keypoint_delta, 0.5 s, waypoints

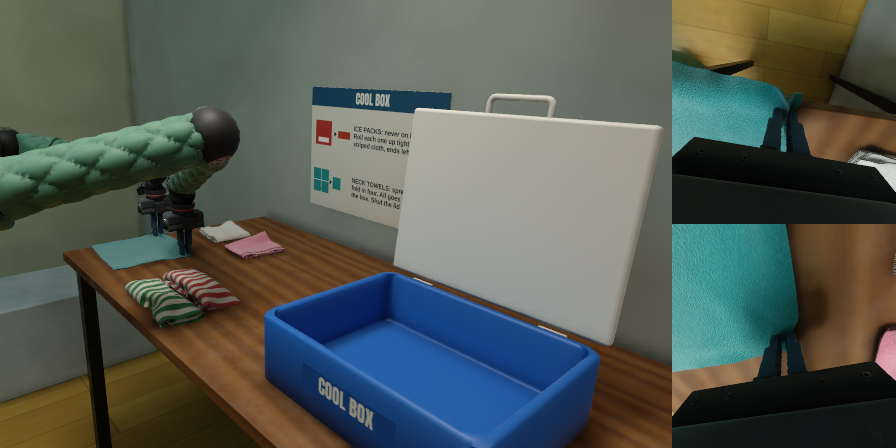R -446 510 1461, 0 100 0, 78 0 63, 9. L -590 510 1642, 0 100 0, 78 0 62, 8. Camera 525, 1 27 96, 100 -3 0

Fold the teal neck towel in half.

R496503496503501503496501498 L494504497498499496505499502
